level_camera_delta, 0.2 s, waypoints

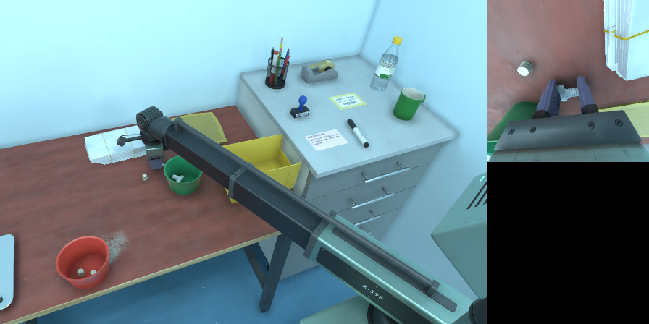R -233 866 853, 0 100 0, -29 0 96, 31. Base. Camera 1638, 6 70 71, 100 -8 0

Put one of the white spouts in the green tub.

R500472500500500500496 B500500500
